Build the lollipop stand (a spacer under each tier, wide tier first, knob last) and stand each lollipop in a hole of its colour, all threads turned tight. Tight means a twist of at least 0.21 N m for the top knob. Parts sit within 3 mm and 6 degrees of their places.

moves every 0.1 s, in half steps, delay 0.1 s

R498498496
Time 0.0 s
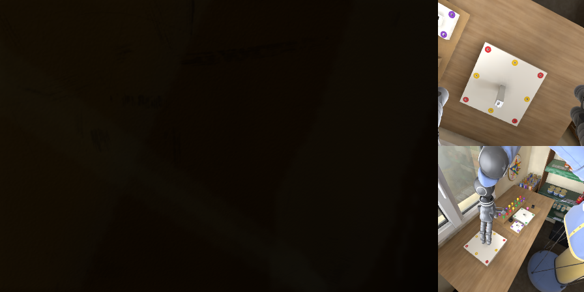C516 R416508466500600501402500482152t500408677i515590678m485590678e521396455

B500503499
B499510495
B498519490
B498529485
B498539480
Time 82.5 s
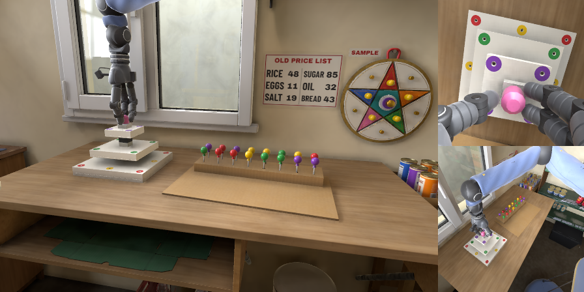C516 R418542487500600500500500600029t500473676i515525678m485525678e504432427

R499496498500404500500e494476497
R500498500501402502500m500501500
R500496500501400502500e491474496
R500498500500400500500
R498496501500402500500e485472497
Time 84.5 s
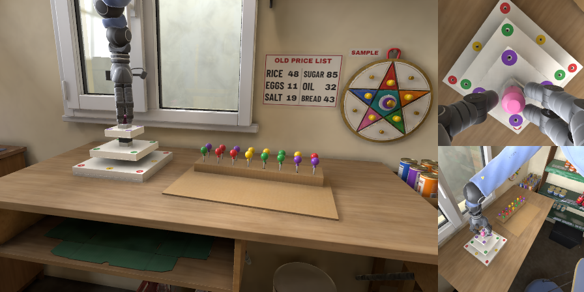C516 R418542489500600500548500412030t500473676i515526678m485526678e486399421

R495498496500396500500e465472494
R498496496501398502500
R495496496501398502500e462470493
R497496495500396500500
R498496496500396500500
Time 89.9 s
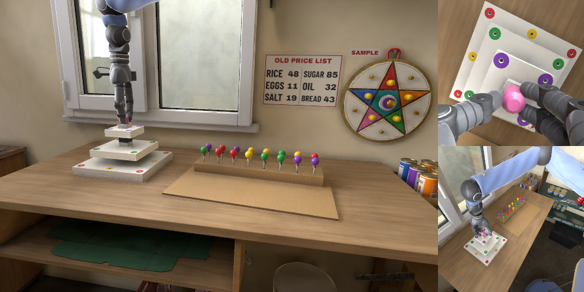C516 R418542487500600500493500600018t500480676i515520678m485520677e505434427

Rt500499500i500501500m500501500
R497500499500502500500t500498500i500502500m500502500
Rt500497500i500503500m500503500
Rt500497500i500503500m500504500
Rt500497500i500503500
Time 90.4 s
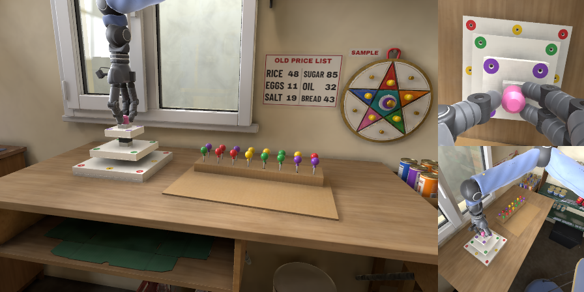C516 R418542487500600500518500598023t500477676i515523678m485522678e505436427

R496496497m500501500
Rt500498500m500501500
Ri500501500
R497498499500490500500t500499500
R499498498500456500500e495486498
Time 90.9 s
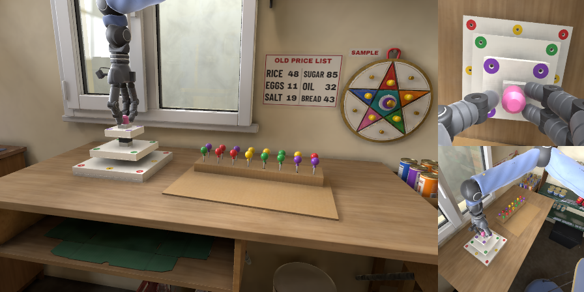C516 R418542487500600500518500598030t500473676i515525678m485525678e505436427

R499496498500420500500
R499496498502404499500
R499498498501400502500e495480498
R502498499500400500500
R500496500500402500500
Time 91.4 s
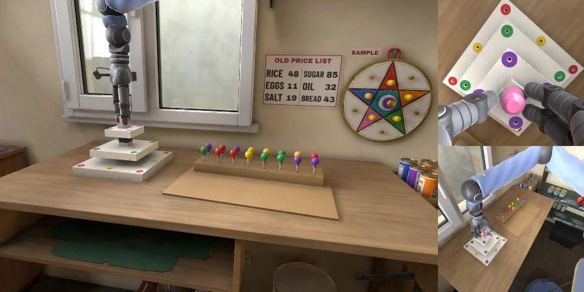C516 R419542487500600500452500588030t500473676i515526678m485526678e504430426

R500498500500402500500e491476496
R498496501501400502500
R498496501501400502500e489474497
R497498499500402500500
R498496501502402499500e483472498
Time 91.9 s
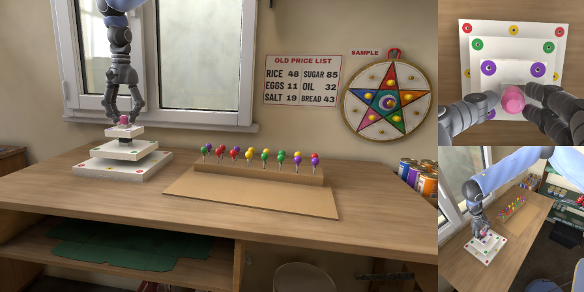C516 R419542488500600500401500514030t500473676i515526678m485526678e501423425

R496498500501400502500
R497496499501400502500e485472497
R497496499500402500500
R496496500502402499500
R496498500501400502500e478470496
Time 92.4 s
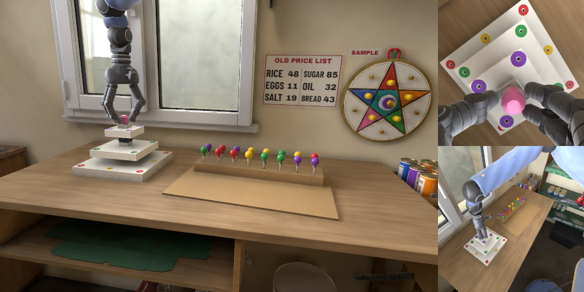C516 R419542488500600500428500430030t500473676i515526678m485526678e497414424

R496498500501398502500
R496496500502396499500
R495496498502396499500e471470497
R496496497501396502500
R496496497501396502500e471468493
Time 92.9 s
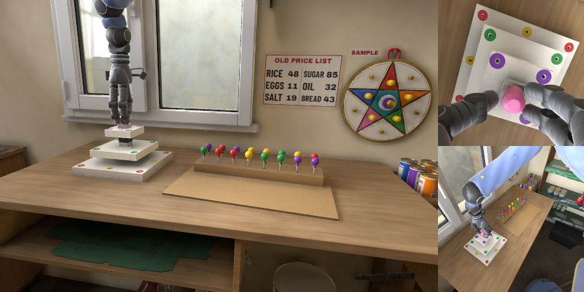C516 R418542489500600500515500401030t500473676i515526678m485526678e490405423

R496496497500396500500
R495496496500396500500
R495498496501396502500e468470495
R496498497501396502500
R497496495500396500500
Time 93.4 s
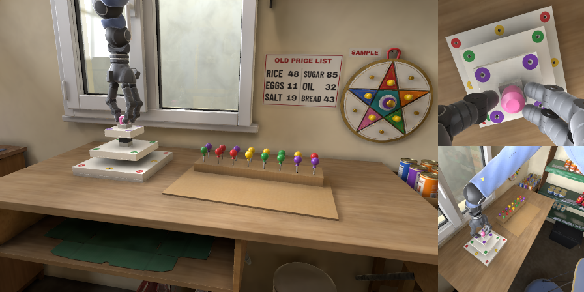C516 R418542488500600500590500456030t500473676i515526678m485526678e481395420

R497496495500396500500
R498496496501398502500e461472491
R498496496501398502500
R500496496501404502500
R499496498502438499500
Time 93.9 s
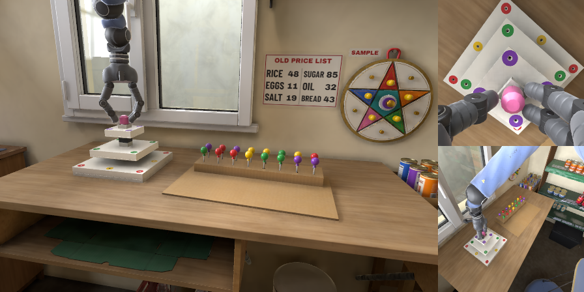C516 R418542488500600500587500549030t500473676i515526678m485526678e471386417

R499498498
R499498498500496500500
R499498498
hold
R496498497500502500500
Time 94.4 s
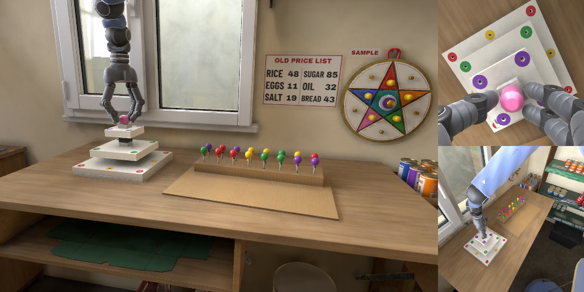C516 R418542488500600500570500571030t500473676i515526678m485526678e468383416

hold
R496498497t500501500i500498500
R496496497t500506498i500495498m500496499e508512507
R496496497t500505500i500495500m500496500e514514509
R496498497i500495500
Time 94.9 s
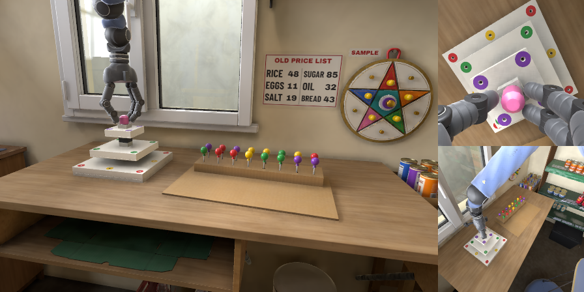C516 R418542487500600500571500571028t500474676i515524678m485525678e468384416

Rt500498501i500501501m500497501
Ri500502500m500496500
Rt500505498i500496498m500497499
Rt500514496i500489497m500492497
Rt500521492i500483495m500486495
Rt500517493i500486495
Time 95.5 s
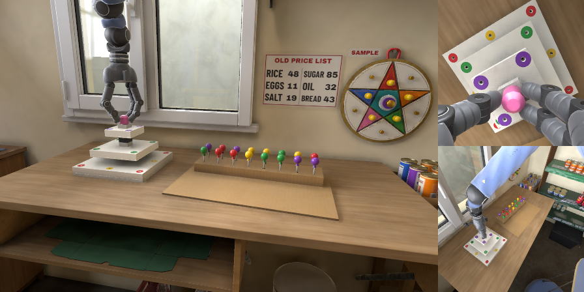C516 R418542487500600500571500570021t500478676i515521677m485521678e469384417

R497498499500522500500t500513495i500489496m500489496e534532513
R496498500500564500500e570562521
R498498501500594500500t500513495i500488496m500488496
R498498501500604500500t500515494i500486495m500487495
R496498500499606498500t500519492i500484495m500485495
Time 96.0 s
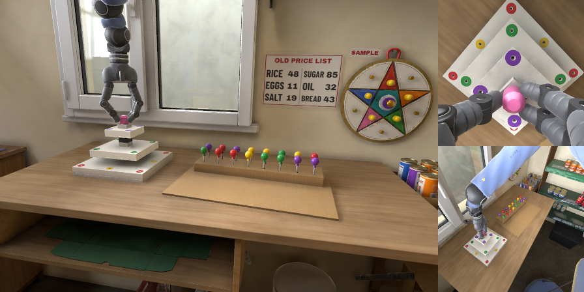C516 R418542488500600500593500538019t500479676i515520677m485521677e480393419

R496498500499606498500
R497498499499604498500
R497498499500604500500e527540513
R499498498500604500500
R499498498499604498500
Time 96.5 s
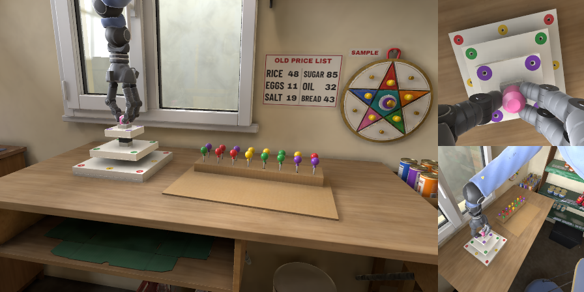C516 R418542488500600500583500445018t500480676i515520678m485521677e489403422

R499498498499604498500e522542511
R499500498500604500500
R498500496500604500500
R498498496499602498500e518540508
R498500496497600499500
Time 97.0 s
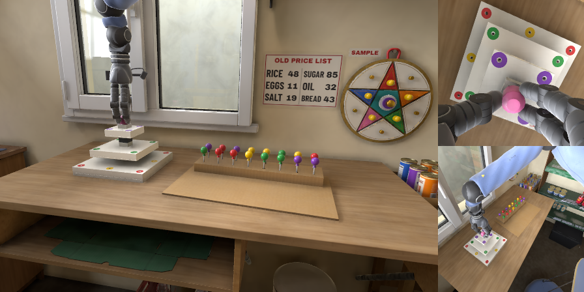C516 R418542489500600500502500400018t500479676i515520678m485520677e496413424

R498500496499598498500e514534506
R497500495500598500500
R497500495500600500500e514534506
R497500495498600501500
R497500495499598498500
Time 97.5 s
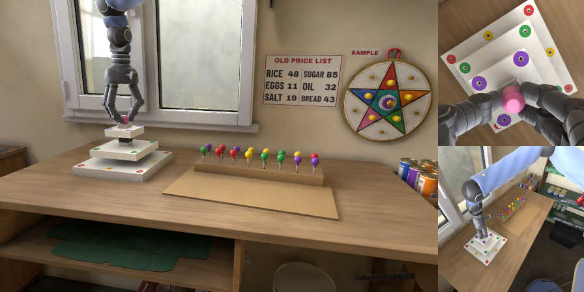C516 R419542488500600500421500438018t500479676i515519678m485520677e501422425

R497500495499598498500e508534507
R495500496499600498500
R495500496500600500500e509530504
R494500494500600500500
R494500494500598500500
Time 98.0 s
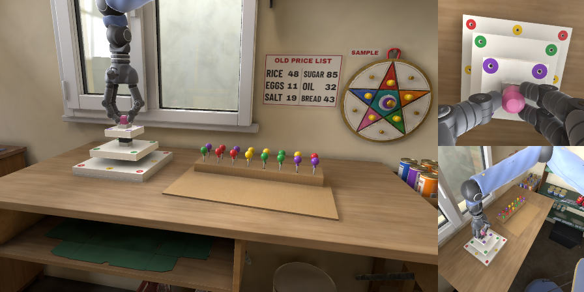C516 R419542488500600500403500525018t500479676i515519678m485520677e503429426

R495500496498598501500e507532505
R494500497498600501500
R493500495499600498500
R494500497499596498500e503528505
R494500497500594500500e499510503
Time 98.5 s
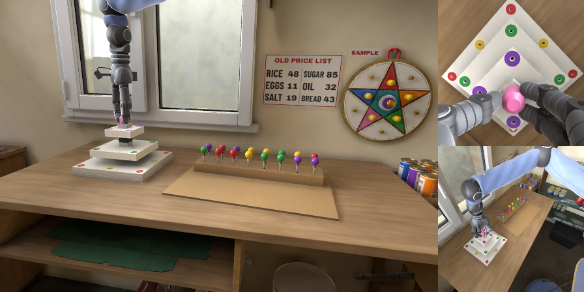C516 R419542487500600500461500592018t500479676i515519678m485520677e505437427

R494500497500584500500t500514495i500489496m500490497e498502501
R494500497499550498500t500504499i500497499m500497499
Rt500499500i500501500m500501500
R496500497500502500500t500497500i500502500m500502500
Rt500496500i500503500m500503500
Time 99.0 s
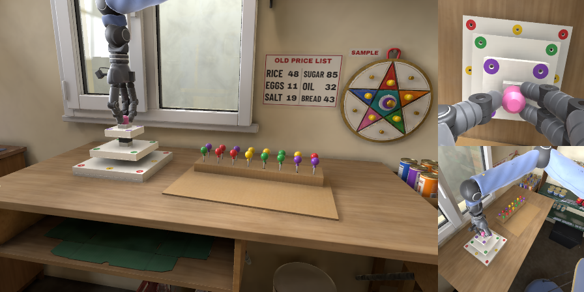C516 R418542487500600500518500598020t500479676i515521678m485522678e505437427

hold
Ri500502500m500502500
hold
R496498497500490500500e497490499
R499498498500458500500t500499500i500502500e486456496
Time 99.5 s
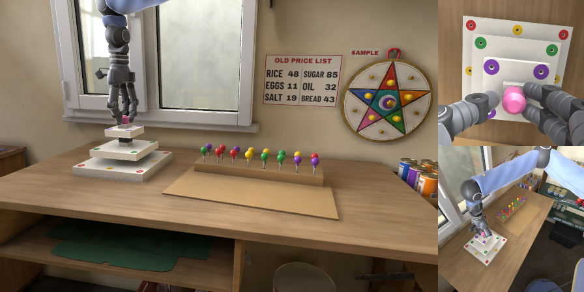C516 R418542487500600500518500598027t500475676i515524678m485525678e505438427

R499496498500426500500
R499494498500410500500t500499500e493468495
R502496499501404502500t500499500m500501500
R501498502501402502500e494476497
R500498500500402500500
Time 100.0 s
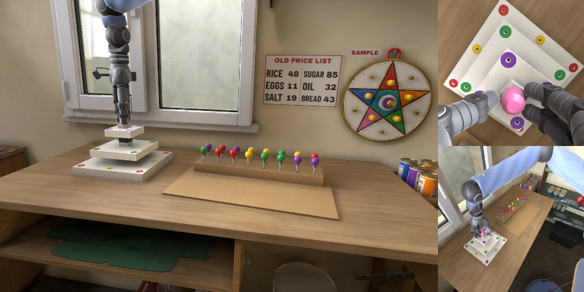C516 R418542487500600500455500589029t500474676i515526678m485525678e503428426

R498496501500400500500e487472498
R497498499501400502500
R498496501501402502500e486474496
R500498500502406499500
R497496499502410499500e491488500
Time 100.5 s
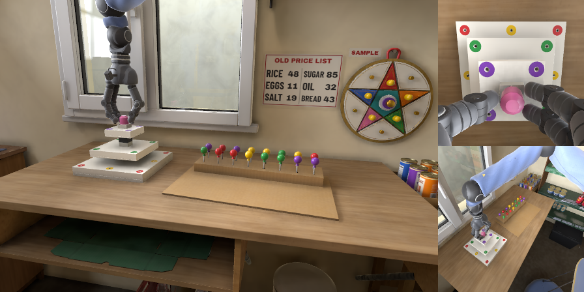C516 R419543488499600500402500518030t500473676i515526678m485526678e500420425

R497496499500410500500t500499500
R498498501500406500500
R496498502501402502500
R496496500501402502500e480472497
R495496498500400500500
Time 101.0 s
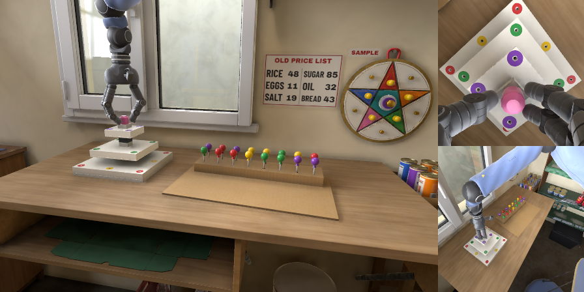C516 R419543488500600500422500437031t500472676i515526678m485526678e497415424

R495496498502398499500
R496496500503398501500e475470495
R496498500501398502500
R495496498500396500500
R496496497500396500500e468466495
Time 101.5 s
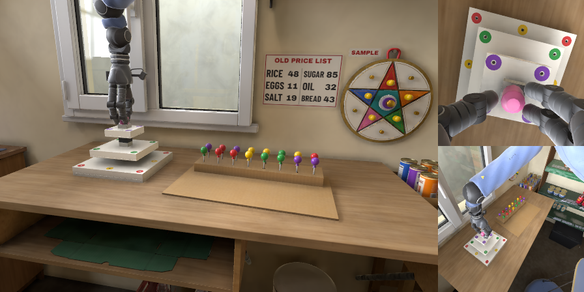C516 R418542489500600500505500400031t500472676i515526678m485526678e490405423

R495496498501396502500
R495496496501396502500
R497498495501396502500e465468494
R498498496502396499500
R496496497502396499500
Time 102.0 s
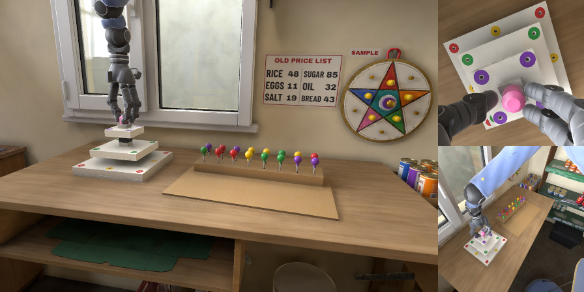C516 R418543488500600500585500448031t500472676i515526678m485526678e481395420

R495496496500396500500
R500496496501398502500
R500496496501396502500e461472491
R500496496500396500500
R496496497500420500500
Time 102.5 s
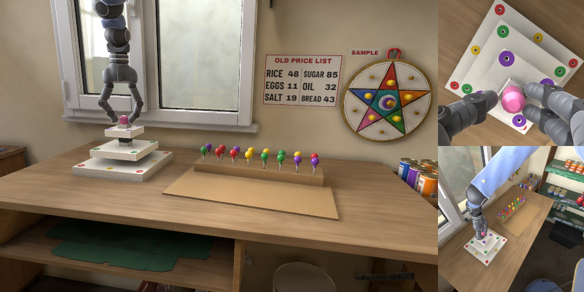C516 R418542488500600500592500540031t500472676i515526678m485526678e471386417

R496498497500460500500
hold
hold
hold
R499496498i500499500m500499500
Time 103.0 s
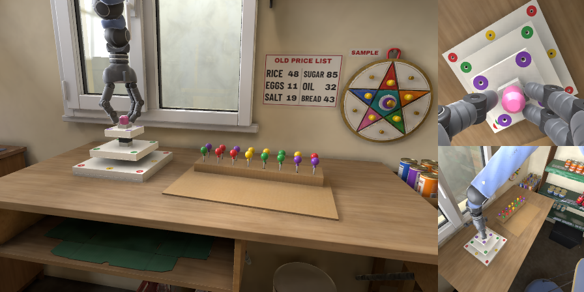C516 R418542487500600500571500571031t500472676i515526678m485526678e466383416

Rt500506499i500495499m500495499e515516508
Rt500506500i500492500m500493500
Rt500501500i500498500m500498500
R499498498t500508498i500493498m500494498
Rt500515494i500488495m500489496
